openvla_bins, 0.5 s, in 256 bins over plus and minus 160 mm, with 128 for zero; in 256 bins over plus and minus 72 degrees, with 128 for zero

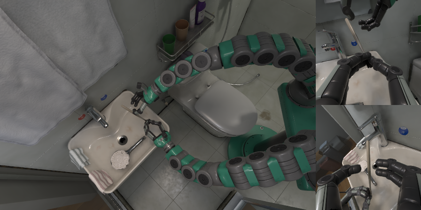R -120 15 923, -73 55 40, -11 -67 74, 29, tips 0 -23 130, 12 23 131, -12 22 131. L -47 92 983, -62 -70 34, 77 -50 39, 0, tips 0 8 145, 12 -1 144, -12 -12 147. Camera 1870, -9 -38 -92

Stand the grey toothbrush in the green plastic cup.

113 140 136 129 128 127 58 128 128 128 128 128 128 128 128 128 128 128 128 128 128 128 0 128 128 128 128 128 128 128 128 128
